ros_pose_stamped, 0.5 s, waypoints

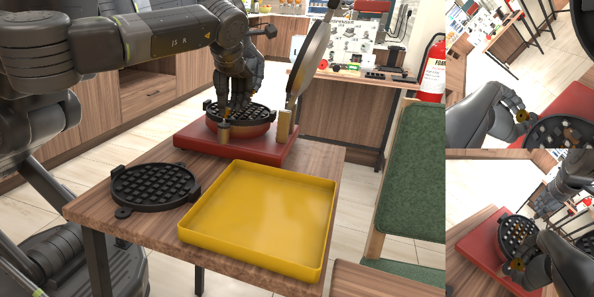R 519 74 882, -2 0 -100, -10 99 0, 19, tips 15 30 124, 21 64 126, 4 64 125, -12 58 122, -28 60 110. L 518 281 883, 0 0 -100, -21 -98 0, 20, tips 15 -29 124, 21 -65 126, 4 -64 125, -12 -59 122, -27 -61 109. Base. Camera 784 -612 1116, -33 85 -42, 92 38 5
right_pose: {position: {x: 0.5186, y: 0.0740, z: 0.8824}, orientation: {x: 0.050, y: -0.999, z: -0.001, w: 0.008}}
right_gripper: {position: 0.0192}
right_thumb: {thumb_x: 0.0147, thumb_y: 0.0295, thumb_z: 0.1242}
right_index: {index_x: 0.0215, index_y: 0.0636, index_z: 0.1255}
right_middle: {middle_x: 0.0037, middle_y: 0.0637, middle_z: 0.1250}
right_ring: {ring_x: -0.0125, ring_y: 0.0583, ring_z: 0.1220}
right_little: {little_x: -0.0278, little_y: 0.0602, little_z: 0.1095}
left_pose: {position: {x: 0.5176, y: 0.2809, z: 0.8828}, orientation: {x: -0.995, y: 0.104, z: 0.002, w: 0.000}}
left_gripper: {position: 0.0202}
left_thumb: {thumb_x: 0.0149, thumb_y: -0.0292, thumb_z: 0.1243}
left_index: {index_x: 0.0212, index_y: -0.0647, index_z: 0.1257}
left_middle: {middle_x: 0.0036, middle_y: -0.0640, middle_z: 0.1250}
left_ring: {ring_x: -0.0124, ring_y: -0.0585, ring_z: 0.1215}
left_little: {little_x: -0.0271, little_y: -0.0607, little_z: 0.1093}
base: {forward: 0.0000, left: 0.0000, turn_left: 0.000}

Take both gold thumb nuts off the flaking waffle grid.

right_pose: {position: {x: 0.4838, y: 0.0772, z: 0.8852}, orientation: {x: -0.129, y: -0.992, z: -0.001, w: 0.004}}
right_gripper: {position: 0.0051}
right_thumb: {thumb_x: 0.0165, thumb_y: 0.0402, thumb_z: 0.1212}
right_index: {index_x: 0.0205, index_y: 0.0556, index_z: 0.1235}
right_middle: {middle_x: 0.0040, middle_y: 0.0599, middle_z: 0.1238}
right_ring: {ring_x: -0.0125, ring_y: 0.0589, ring_z: 0.1220}
right_little: {little_x: -0.0278, little_y: 0.0601, little_z: 0.1095}
left_pose: {position: {x: 0.4836, y: 0.2766, z: 0.8861}, orientation: {x: -0.958, y: 0.286, z: 0.002, w: 0.000}}
left_gripper: {position: 0.0044}
left_thumb: {thumb_x: 0.0161, thumb_y: -0.0436, thumb_z: 0.1200}
left_index: {index_x: 0.0202, index_y: -0.0547, index_z: 0.1226}
left_middle: {middle_x: 0.0047, middle_y: -0.0600, middle_z: 0.1241}
left_ring: {ring_x: -0.0124, ring_y: -0.0582, ring_z: 0.1220}
left_little: {little_x: -0.0271, little_y: -0.0604, little_z: 0.1086}
base: {forward: 0.0000, left: 0.0004, turn_left: 0.000}
